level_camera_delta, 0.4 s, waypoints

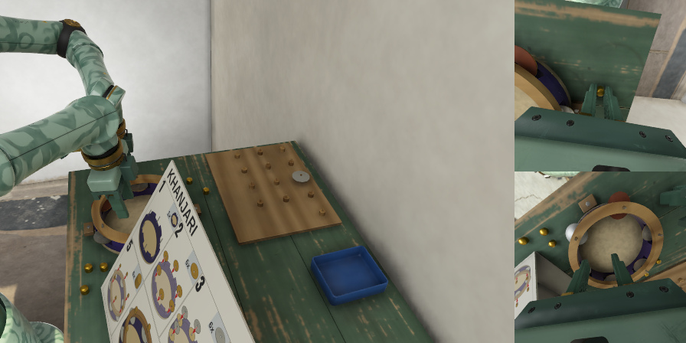R -229 587 625, 11 99 12, -3 -11 99, 40. L -298 662 798, -1 100 -1, -19 1 98, 14. Base. Camera 676, 4 62 79, 100 -6 0

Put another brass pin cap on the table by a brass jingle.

R504500447489528515500 L500501499500500500486 B500500500
